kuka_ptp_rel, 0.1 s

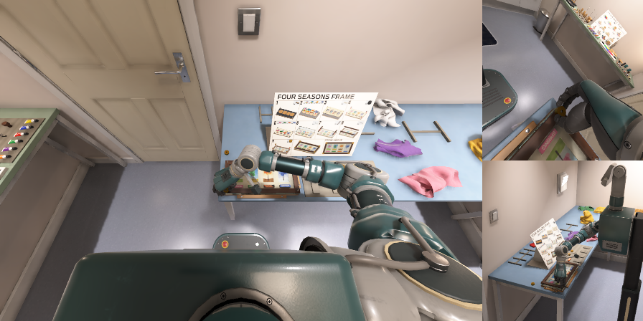R joints 43 32 -82 106 73 -56 -47, 325 61 832, 1 0 -100, -36 93 0, 15, tips 15 32 124, 24 61 124, 7 63 125, -10 41 58, -21 40 52. Torso joints 791. Base. Head 0 62. Camera 117 -3 1494, 47 0 -88, 0 -100 0

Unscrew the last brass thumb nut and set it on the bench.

PTP_REL {A1 2.08, A2 -2.92, A3 -1.22, A4 -3.62, A5 4.27, A6 -5.49, A7 -10.53}
GRIP(0.7)
